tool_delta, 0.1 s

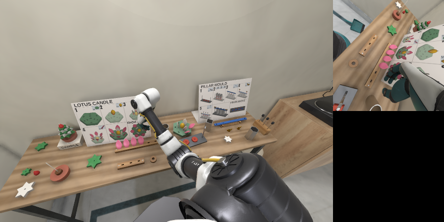R -96 571 487, 38 91 15, -92 39 -8, 18, tips 15 31 124, 24 63 125, 6 63 125, -10 40 66, -22 39 59. Base. Head -42 42. Camera 728, 0 67 74, 100 0 0

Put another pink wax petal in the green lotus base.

R499536485504511533500t500499500r500500499l500500500 B500500500 E501500
